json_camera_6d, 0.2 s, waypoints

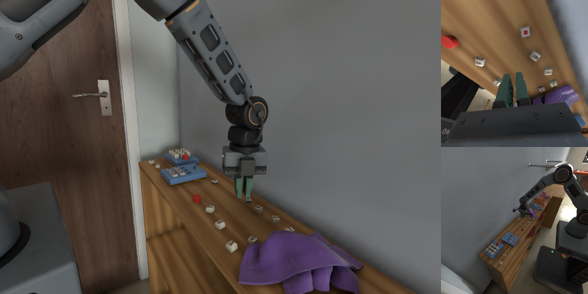R 53 103 535, -2 96 28, 100 -1 9, 9. Base. Camera 318, 2 -96 -28
{"arm": {"position": [0.053, 0.103, 0.535], "rotation": [-0.089, -0.283, 0.955, 0.996, -0.006, 0.091], "gripper": 0.009}, "base": [0.000, 0.000, 0.000]}

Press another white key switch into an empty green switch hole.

{"arm": {"position": [0.092, 0.125, 0.494], "rotation": [-0.344, -0.273, 0.899, 0.939, -0.078, 0.335], "gripper": 0.010}, "base": [0.000, 0.000, 0.000]}
